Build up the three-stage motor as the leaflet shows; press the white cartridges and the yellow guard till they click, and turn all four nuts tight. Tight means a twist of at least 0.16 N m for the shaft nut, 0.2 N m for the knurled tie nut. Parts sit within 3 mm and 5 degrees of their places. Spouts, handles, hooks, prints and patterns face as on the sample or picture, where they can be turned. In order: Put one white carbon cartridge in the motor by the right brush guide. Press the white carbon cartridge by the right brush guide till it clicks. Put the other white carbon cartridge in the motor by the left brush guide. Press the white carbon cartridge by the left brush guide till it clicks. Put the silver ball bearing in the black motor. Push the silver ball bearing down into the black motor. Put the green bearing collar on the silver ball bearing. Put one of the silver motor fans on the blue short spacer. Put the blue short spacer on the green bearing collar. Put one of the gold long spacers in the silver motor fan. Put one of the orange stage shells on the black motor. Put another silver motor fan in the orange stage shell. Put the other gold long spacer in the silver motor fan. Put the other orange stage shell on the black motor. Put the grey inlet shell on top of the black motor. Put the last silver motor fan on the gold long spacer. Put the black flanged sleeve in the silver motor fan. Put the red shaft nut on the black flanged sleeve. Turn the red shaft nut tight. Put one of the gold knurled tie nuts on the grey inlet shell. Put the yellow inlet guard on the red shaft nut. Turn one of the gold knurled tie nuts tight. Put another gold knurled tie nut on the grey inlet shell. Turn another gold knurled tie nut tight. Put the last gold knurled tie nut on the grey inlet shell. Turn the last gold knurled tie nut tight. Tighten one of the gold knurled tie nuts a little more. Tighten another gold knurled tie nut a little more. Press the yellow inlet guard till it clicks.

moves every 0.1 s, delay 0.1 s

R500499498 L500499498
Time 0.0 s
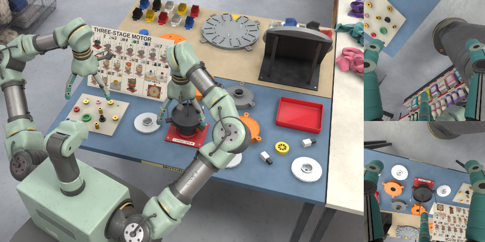C547 R497747486500600500416500554142t500418647i571541647m429541647e531710428 L416749518500600500584500446142t500582647i571459647m429459647e351717518

Rt500498499i502501499m498501499
Rt500490495i509505495m491505495
Rt500481488i518510489m482510489
Rt500477483i521512484m479512484
Rt500482485i517510486m483510486
hold
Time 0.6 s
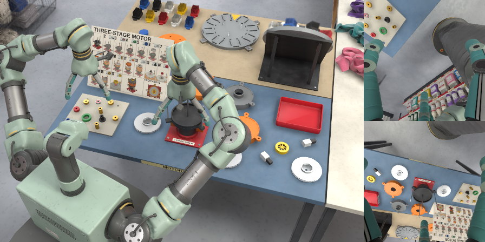C547 R497747486500600500416500554142t500397633i588551635m412551635e531710428 L416749518500600500584500446142t500582647i571459647m429459647e351717518

hold
hold
hold
B503499504
B510495513
B520490526
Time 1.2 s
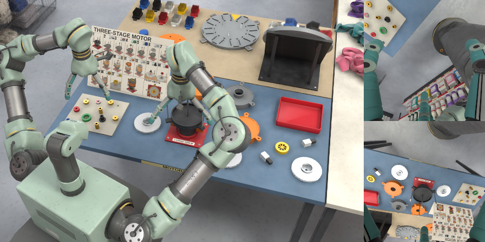C547 R497747487500600500415500553142t500391627i595555629m405555629e532710430 L415749518500600500585500447142t500582647i571459647m429459647e351717518

B531485538
B541481549
B548478558
B552477564
B554477566
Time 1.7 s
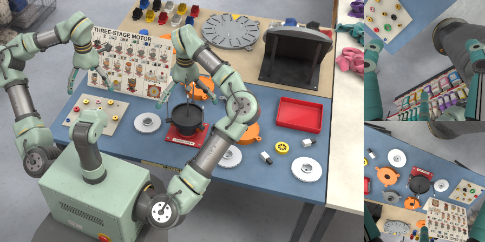C547 R501747510500600500408500539142t500391627i595555629m405555629e541710454 L415749528500600500592500461142t500582647i571459647m429459647e352717518

B553477566
L497498497 B550478562
B545480556
B538483547
B528487536
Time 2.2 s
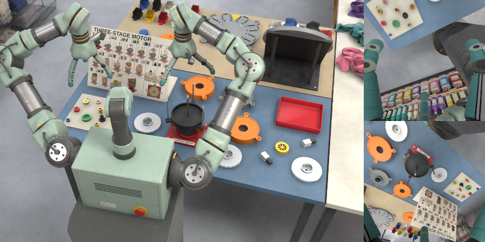C547 R498747541500600499402500519142t500391627i595555629m405555629e550710496 L411749541500600500598500481142t500582647i571459647m429459647e350717517

B517492522
B507497509
hold
hold
hold
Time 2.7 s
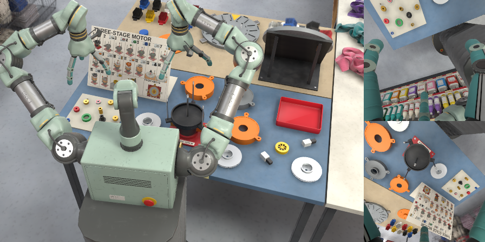C547 R496747548500600500401500513142t500391627i595555629m405555629e551709510 L408749543500600500599500487142t500582647i571459647m429459647e350717516

hold
hold
hold
hold
hold
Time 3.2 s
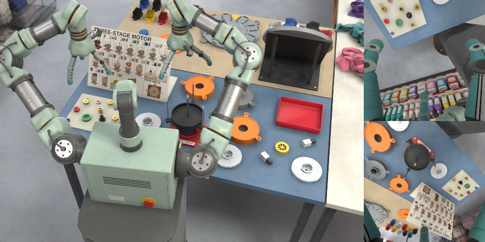C547 R496747549500600499401500513142t500391627i595555629m405555629e551710510 L409749544500600500599500487142t500582647i571459647m429459647e350717517

hold
hold
hold
R503500499t500501501 Lt500499500i499501500m501500500
R510505498500502499500t500509508i491495506m509495506 Lt500491500i492505500m508505500
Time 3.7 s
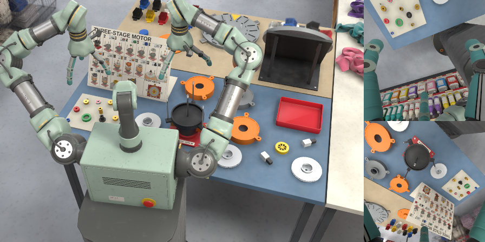C547 R496747549500600500401500513142t500391627i595555629m405555629e551710510 L409749544500600500599500487142t500582647i571459647m429459647e350717517

R520511497501504498500t500512510i489494508m511494508 Lt500488500i490506500m510506500
R535521496501506497500t500511509i489494508m511494508 Lt500489500i490506500m510506500
R548529495501507497500t500513509i490494507m510494507 Lt500492500i491505500m509505500
R557535494501508498500t500512508i490494508m510494508 Lt500494500i490505500m510506500
R561537494502508498500t500511507i489494508m511494508 Lt500495500i490505500m510506500
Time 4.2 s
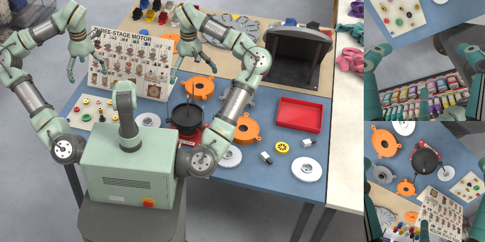C547 R509756548504600501402503521142t500409641i580546640m420546640e562715507 L408749544500600500599500487115t500566647i556468647m444468647e350717517

R562538494502507497500t500509506i490494507m510494507 Lt500495500i490505500m510505500
R562538494501507497500t500508503i489494504m511494504 Lt500493500i490506500m510506500
R561538494501507497500t500508502i489494502m511494502 Lt500492500i490506500m510506500
R561538494501507497500t500507500i490494501m510494501 Lt500492500i490506500m510506500
R561537495502507497500t500505500i490494500m510494500 Lt500492500i490506500m510506500
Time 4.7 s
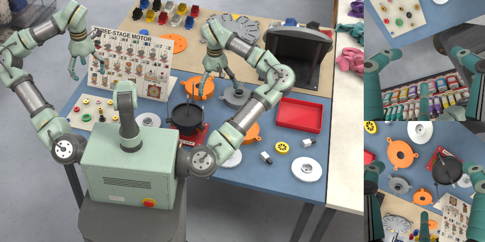C547 R532770547506600502405506530137t500422647i565538647m435538647e577724499 L409749544500600500599500487088t500557647i543475647m457475647e350717517

R561538494502507497500t500504500i490494500m510494500 Lt500491500i490506500m510506500
R561538494502507497500t500509500i490494500m510494500 Lt500491500i490506500m511506500
R561538494502507497500t500509500i490494500m510494500 Lt500489500i489506500m511506500
R561538495501507497500t500509500i490494500m510494500 Lt500488500i489507500m511506500
R561537495502507497500t500508500i490494500m510494500 Lt500488500i489507500m511507500
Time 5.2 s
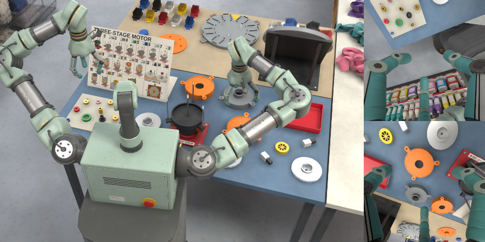C547 R557786545510599504408508539106t500433647i551529647m449529647e590736487 L409749544500600500599500487056t500543647i528484647m472484647e350717517

R561537495502508496500t500508500i490494500m510494500 Lt500487500i489507500m511507500
R561537495502507496500t500509500i490494500m510494500 Lt500487499i488507499m512507499
R560538494502507497500t500509500i490494500m510494500 Lt500487499i489506499m511506499
R560538494502507497500t500510500i490494500m510494500 Lt500487500i494503500m506503500
R560538494502507497500t500510500i489494500m511494500 Lt500488500i496502500m504502500
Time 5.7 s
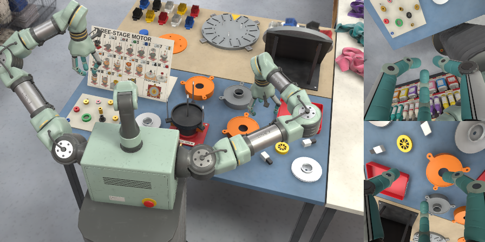C547 R585803543515599505414511549072t500448647i535520647m465520647e599748474 L409749544500600500599500487016t500522646i511493647m489494647e350717517

R561537495502507497500t500510500i489494500m511494500 Lt500489500
R561537495503507497500t500512500i495497500m505497500 Lt500492495i486508492m514508492
R561537495503507497500t500512500i496497500m504497500 Lt500497500i499501500m501501500
R560537494503507497500t500513500i498499500m502499500 Lt500494497i492505495m509505495
R560537494503507497500t500505499i493496498m507496498e501512498 Lt500485493i482509487m518509487
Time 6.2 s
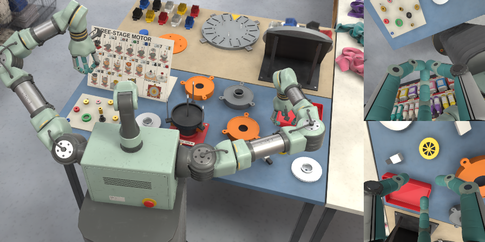C547 R607818542519598506419512557048t500463647i526515647m474515647e601755469 L409749544500600500599500487002t500511645i507497645m493497645e350717517

R559536494503507497500t500516494i479488490m521488490e501513502 Lt500500501i502498501m498498501
R557535495503507496500t500504499i497498499m503498499e499513506 Lt500502501i499499500m500499500
R547528496503507496500t500513496i489494495m511494495e498512508 Lt500501501i499500500m501500500
R535522497503507497500t500496503i512507505m488507505 Lt500501501i502498501m498498501
R520511498502505498500
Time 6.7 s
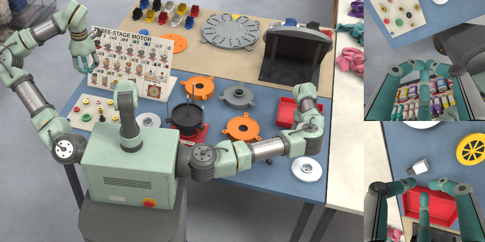C547 R630832541523597507425513565019t500478644i513508642m487508642e602760468 L409749544500600500599500487001t500510646i507496645m493497645e350717517

R509504498
hold
hold
hold
hold
hold
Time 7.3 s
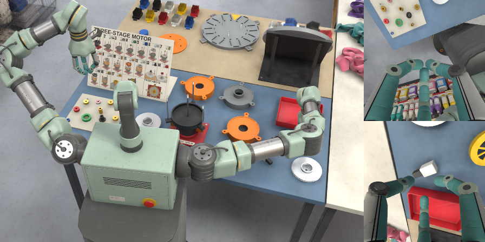C547 R634835540524597508428513568040t500472647i524514647m476514647e602762469 L409749544500600500599500487005t500511647i509495646m491495646e350717517

hold
R497496499 L498498498
hold
hold
L498499498
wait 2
R495502495
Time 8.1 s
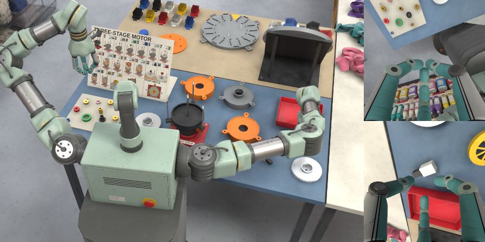C547 R634834540524597508428513568040t500472647i524514647m476514647e602762469 L409749543500600500599500487005t500511647i509495646m491495646e350717517

R491507491
R489518488500501500500
R490526489
R493529493
R496527496
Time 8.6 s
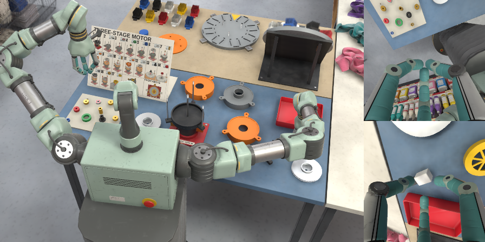C547 R631840537524597507428513568040t500472647i524514647m476514647e602763466 L409749543500600500599500487005t500511647i509495646m491495646e350717517

R497520499
R498514499
R499507499
hold
hold
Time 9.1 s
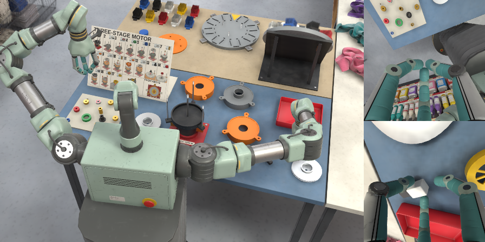C547 R630848537524597507428513568040t500472647i524514647m476514647e602766467 L409749544500600500599500487005t500511647i509495646m491495646e350717517

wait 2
R499499499500499499500t500509500i493496500m507496500
Rt500512500i490494500m511494500
Rt500513500i489494500m511494500
R499498499500499500500t500506499i494497499m506496499
Rt500509494i490494493m512492492
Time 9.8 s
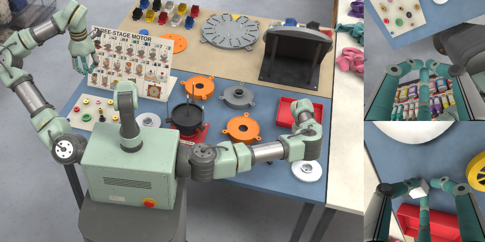C547 R631848537525597508428513568024t500480648i516509647m482511648e602767467 L409749543500600500599500487005t500511647i509495646m491495646e350717517

Rt500518488i481489485m524484482
Rt500525484i475485479m530480475
R499496499t500524486i481489486m526478479
R499488499500501500500t500518490i488493492m518481486
R497476499t500516492i490495494m515482488
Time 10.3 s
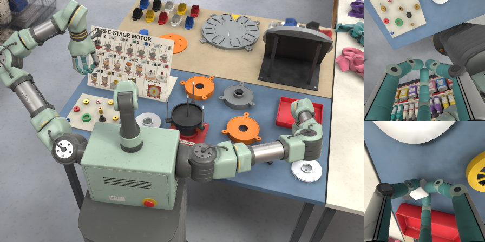C547 R630848537525597508427513567014t500482645i508504641m487513645e602767467 L409749544500600500599500487005t500511647i509495646m491495646e350717517

R491460500500500500500m515481488
R482450501499495501500
R465454503496480502500
R450467505492463504500t500518491i489494493m517480487
R439482506490450505500t500520489i486493491m520478484
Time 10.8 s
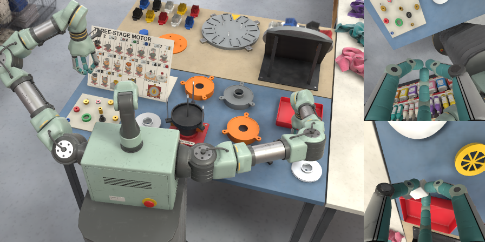C547 R624833538522597508421513559015t500482646i508504641m485512645e603761464 L409749543500600500599500487005t500511647i509495646m491495646e350717517

R434491506490444506500t500517491i491495494m515479487e497491509
R432496506492443507500t500519490i488494492m518478485
R431498506494443507500t500517491i491496494m515479487
R431498506496443507500t500520489i489494492m518478484
R431498506497442507500t500522487i486493490m521476481
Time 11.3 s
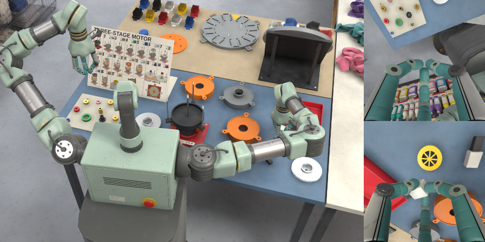C547 R600831540509599508401510494014t500481646i507504641m485511645e602759466 L409749544500600500599500487005t500511647i509495646m491495646e350717517

R432498506499442507500t500517491i492496495m516479487
R432498507501442507500t500519490m518478485
R432498506503442507500t500521489i489494493m521477483
R432498506505442507500t500524486i487492490m524476479e491497526
R432498506507443507500t500525485i485492489m525475478e490496527
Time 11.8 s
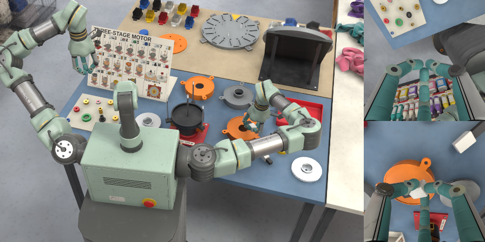C547 R572830543494600508436502423014t500481646i506504641m484511646e600758473 L409749544500600500599500487005t500511647i509495646m491495646e350717517

R433499506509444507500i486492489
R435504506510447507500i486492490
R441511505510452506500
R458518504507467504500t500524486m525474478
R475521501
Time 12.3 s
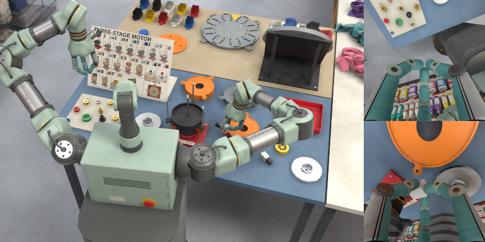C547 R545832545478597507507509401014t500482645i506504641m484511645e596758484 L409749543500600500599500487005t500511647i509495646m491495646e350717516

R490516500502494501500t500522488i490494493m522475481
Rt500517491i496498497m516478486
hold
Rt500519490
R500499499i496498498
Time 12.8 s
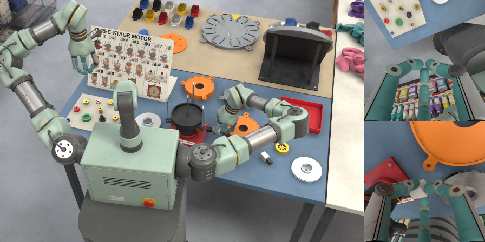C547 R539838546475597507522513403014t500481645i506504641m483510646e594761487 L409749543500600500599500487005t500511647i509495646m491495646e350717516

hold
Rt500520490m517477485
hold
R501499499t500521489i495497497m519476484
Rm519476483
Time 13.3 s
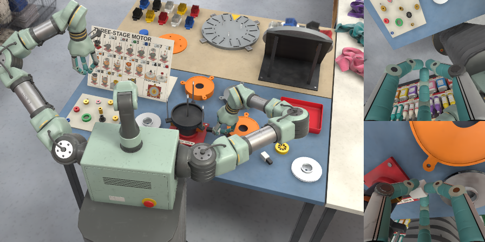C547 R539838546475597507522513403015t500481645i506504641m483510646e594762487 L409749544500600500599500487005t500511647i509495646m491495646e350717516

Rt500522488i495496497m520476483
Rt500523487i495496496m520476482
Ri494496496m521475481
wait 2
R495500501499498502500
R491501502498496504500
R489501503498496505500i495496497
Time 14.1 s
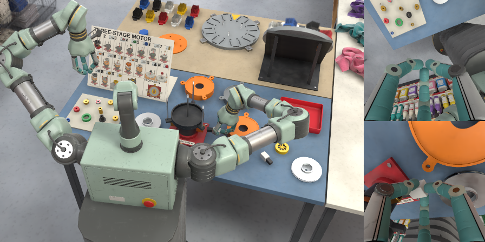C547 R539838546475597507522513403014t500481645i506504641m483510646e594762487 L409749543500600500599500487005t500511647i509495646m491495646e350717516

R490501503
R492500502
R492499501
R492498501
R490498501
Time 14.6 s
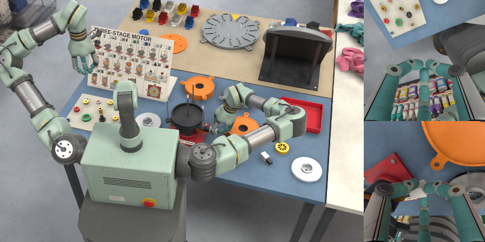C547 R535839547471595504525512404014t500481645i506504641m483510646e593763490 L409749544500600500599500487005t500511647i509495646m491495646e350717516

R490499502t499522488i496496497m522475480
R490499502
Rt499524486i493495495m525474477
Rt499525485i492494494m526473475
Rt499525485
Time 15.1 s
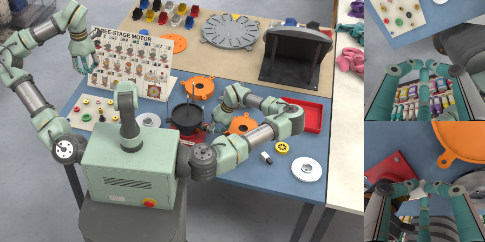C547 R532839548471595504525512404014t500481645i506504641m483510645e591763492 L409749543500600500599500487005t500511647i509495646m491495646e350717517

Rt499525486m525473477
Rt499525486
hold
R497498499500499500500t500513494i496497498m515487491
R497498499500498500500t500500499i499500500m501500500
R501499497t500498500i501501500m499500500
R508499495501500502500t500497500i502501500m497500500
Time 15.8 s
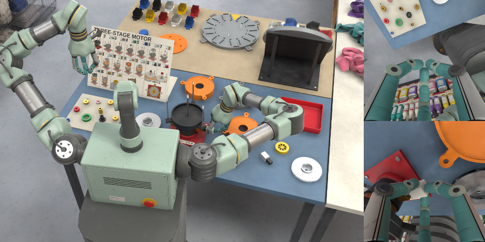C547 R532839548471595504526512404016t500480645i506505642m483511646e591763492 L409749544500600500599500487005t500511647i509495646m491495646e350717516

R514500492503502508500t500497500i504501500m497501500
R518501491507503518500t500494500i511506502m494503500
R520502491510503527500t500492500i513507503
R520502493512504533500t500493501i513507504
R517501496510504528500t500498501i509505503
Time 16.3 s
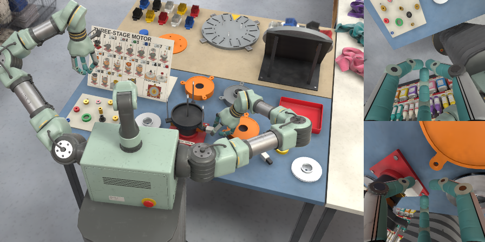C547 R537839546452587511520523405034t500472646i517510643m476514646e597767482 L408749543500600500599500487005t500511647i509495646m491495646e350717516

R510500498507503518500
Ri503502501
Ri502501501
R499499499
hold
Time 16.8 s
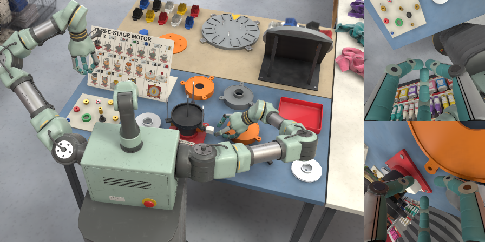C547 R540839546436574519511533406041t500471647i524514646m475514646e600772471 L409749544500600500599500487005t500511647i509495646m491495646e350717517

Rt500504500i497498500m503498500
Rt500512500i490494500m510494500
R500498499501499500500t500512500i490494500
R499498499t500512500i490494500m510494500
Rt500504498i495497498m505498498
